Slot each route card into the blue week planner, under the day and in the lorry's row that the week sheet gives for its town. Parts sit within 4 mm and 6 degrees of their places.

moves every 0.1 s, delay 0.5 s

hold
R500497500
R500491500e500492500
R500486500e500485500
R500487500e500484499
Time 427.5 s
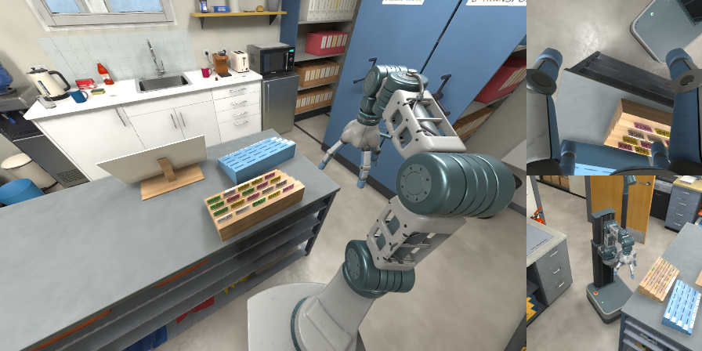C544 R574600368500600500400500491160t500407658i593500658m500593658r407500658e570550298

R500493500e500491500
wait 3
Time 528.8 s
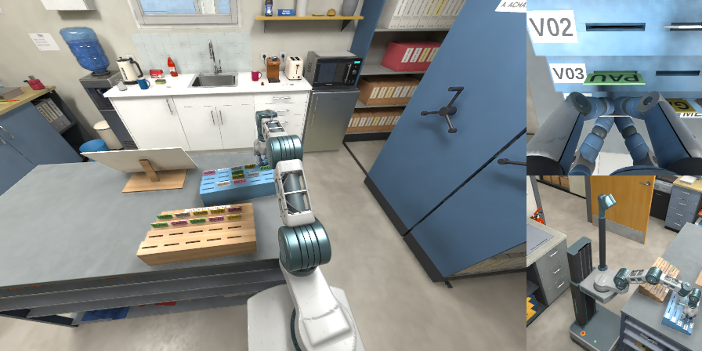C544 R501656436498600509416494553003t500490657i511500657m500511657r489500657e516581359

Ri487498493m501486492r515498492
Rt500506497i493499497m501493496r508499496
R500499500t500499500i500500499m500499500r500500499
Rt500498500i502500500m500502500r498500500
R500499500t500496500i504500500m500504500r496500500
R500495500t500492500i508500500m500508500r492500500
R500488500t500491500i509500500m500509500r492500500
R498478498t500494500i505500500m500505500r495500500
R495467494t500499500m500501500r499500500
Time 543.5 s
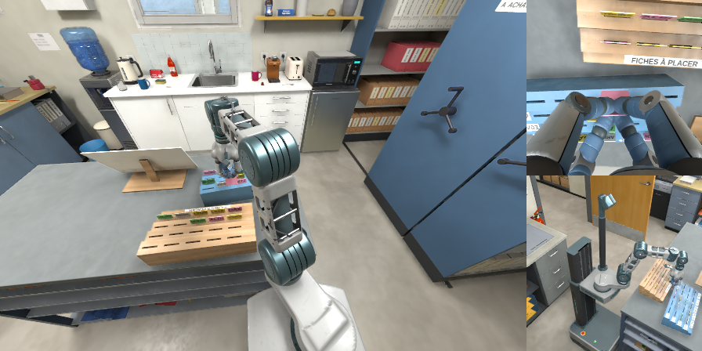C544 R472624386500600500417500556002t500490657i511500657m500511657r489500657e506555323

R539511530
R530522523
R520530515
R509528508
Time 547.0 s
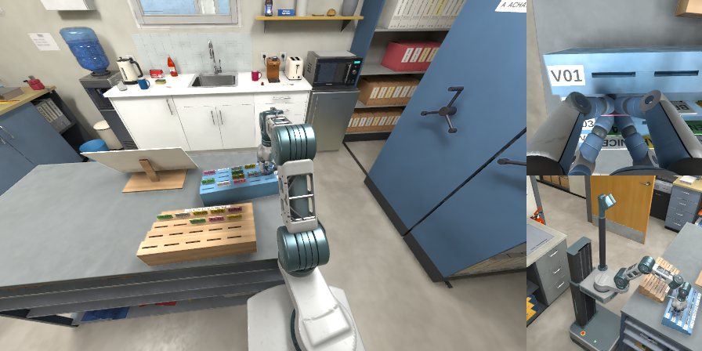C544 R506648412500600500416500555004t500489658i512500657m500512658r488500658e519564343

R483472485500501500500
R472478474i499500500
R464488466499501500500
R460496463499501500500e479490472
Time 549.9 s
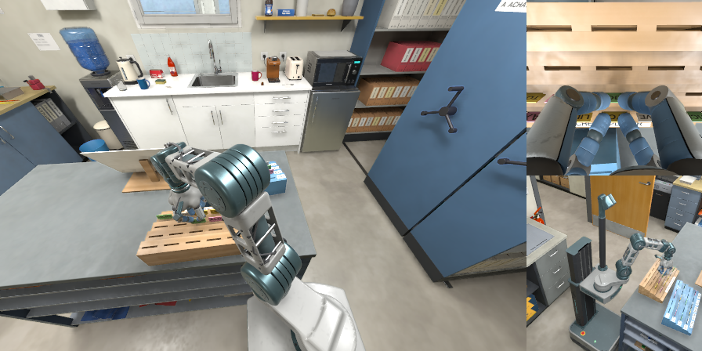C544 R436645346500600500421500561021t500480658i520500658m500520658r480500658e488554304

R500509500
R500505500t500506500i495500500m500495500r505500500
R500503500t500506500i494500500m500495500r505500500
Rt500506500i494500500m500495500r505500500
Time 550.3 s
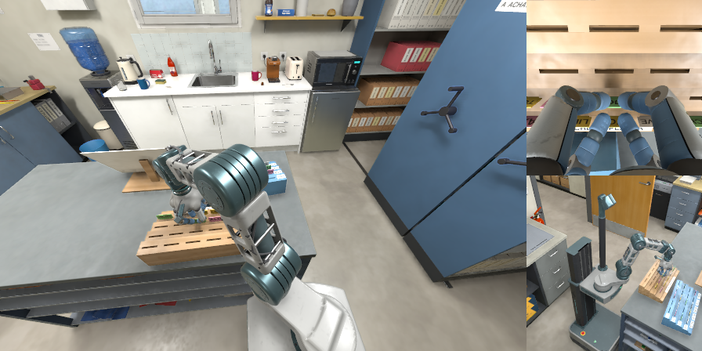C544 R436649346500600500421500561021t500480658i520500658m500520658r480500658e487554305

R500501500t500506500i494500500m500495500r505500500
R500497500t500502499i498500499m500498499r502500499
R500490500t500505497i493500496m500493496r507500496
R500480500t500509494i487500492m500487492r513500492
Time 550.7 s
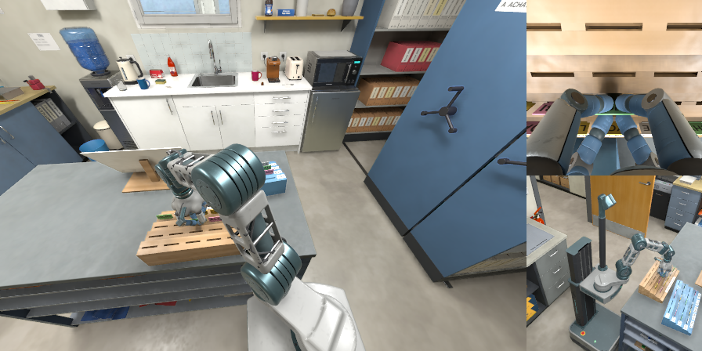C544 R436652346500600500421500561009t500487658i515500658m500515658r485500658e486555305

R501469500t500511493i484500490m500484490r516500490
R504465503i485500491m500486492r515500491
R510469509500499500500
R520477518t500510495r514500492
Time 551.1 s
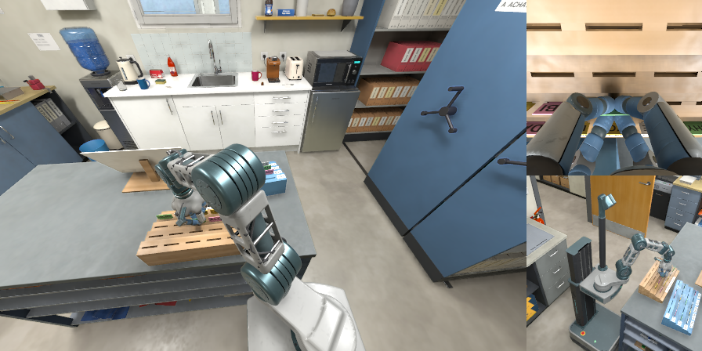C544 R436651346500600500421500561005t500489658i512500658m500513658r487500658e486555305

R530483528499498500500
R538487535499498500500
R541492537500498499500
R541494537500498499500
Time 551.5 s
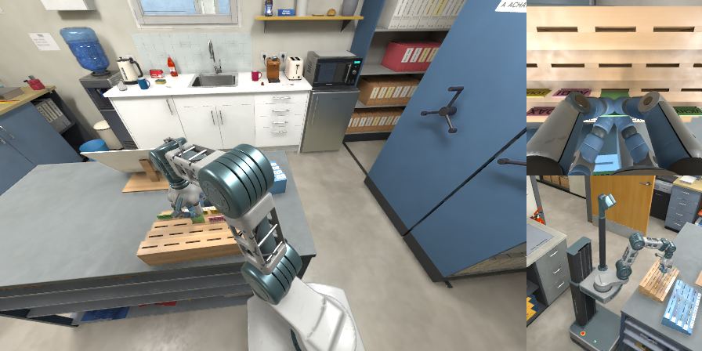C544 R438638348500600501421499561003t500490657i511500657m500511657r489500657e491553303

R541495537500497500500
R542495538
R541495538500498500500e512502517
R540495537500498499500
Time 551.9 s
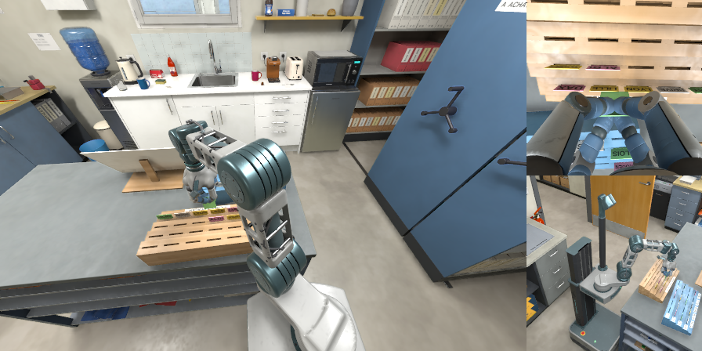C544 R452632361500600500419500559003t500490657i511500657m500511657r489500657e498552307

R540496536500497499500
R540498536
R538500534501499500500
R530503527501499500500
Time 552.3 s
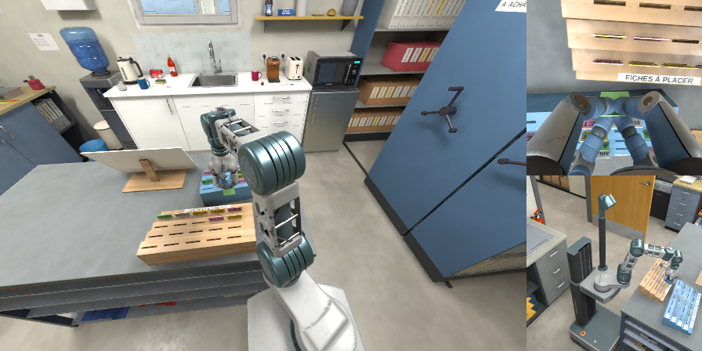C544 R469630377500600500417500556003t500490657i511500657m500511657r489500657e505553315

R519506517
R509507508
R503504503
hold
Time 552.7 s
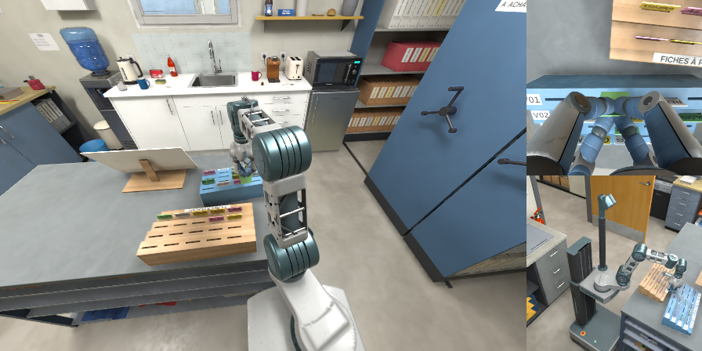C544 R486629391500600499416500554003t500490657i511500657m500511657r489500657e510555324

hold
hold
R500504499500501500500
R500508499500502500500
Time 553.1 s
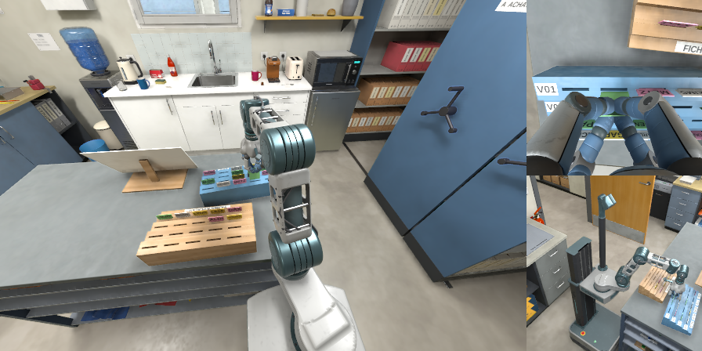C544 R491631396500600500415500553003t500490657i511500657m500511657r489500657e512556328

R501509500
R500508500
R500509500
R500511500
R500514501
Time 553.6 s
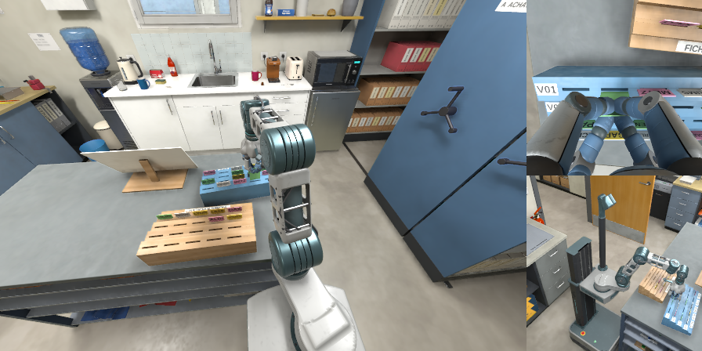C544 R491632396500600500416500554003t500490657i511500657m500511657r489500657e512556328

R500516501
R500515500
R500513500i485499491m500487493r514499492
R500510500i485499491r514499492
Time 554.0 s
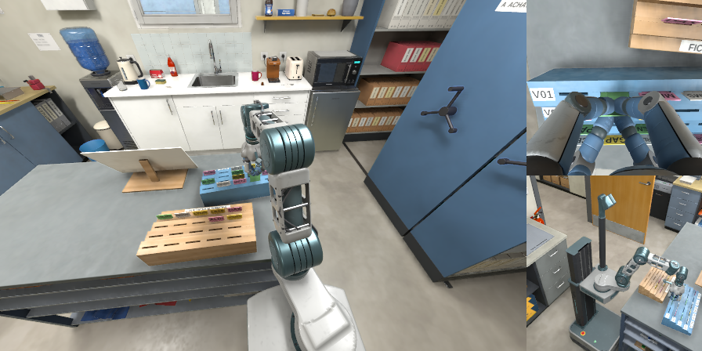C544 R491636396500600500416500554003t500490657i511500657m500511657r489500657e512556329

R500507500i485499491r514499492
Ri485499492r514499493
Ri485499492r514499493
Ri485499491r514499492
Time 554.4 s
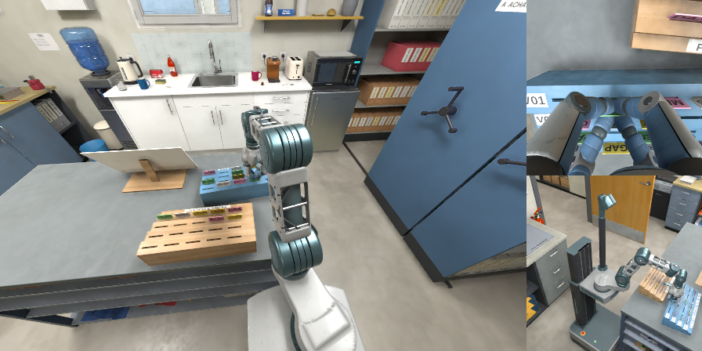C544 R491642396500600500416500554003t500490657i511500657m500511657r489500657e512557330

Ri485499491r514499492
Ri485498491r514498492
Rt500505497i492499496m500493496r507499496
Rt500499500i500500501m500501500r500500501
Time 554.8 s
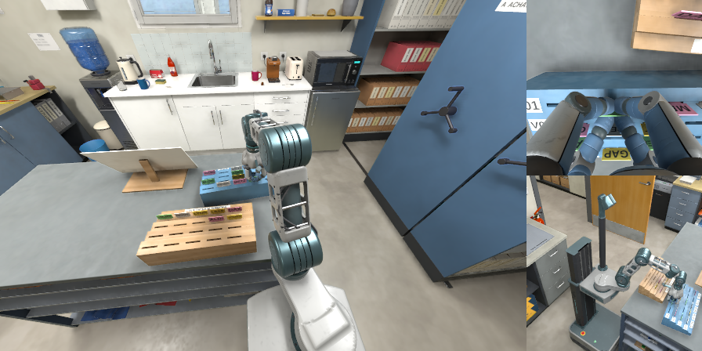C544 R491645397500600500416500554003t500490657i511500657m500511657r489500657e511557331

R500499500t500498500i502500500m500502500r498500500
Rt500496500i504500500m500504500r496500500
R500495500t500492500i508500499m500508500r492500499
R501489500t500492499i508500499m500509500r491500499
R498484497t500495500i505500500m500505500r495500500
R493481491m500501500r499500500
R485484481500501500500
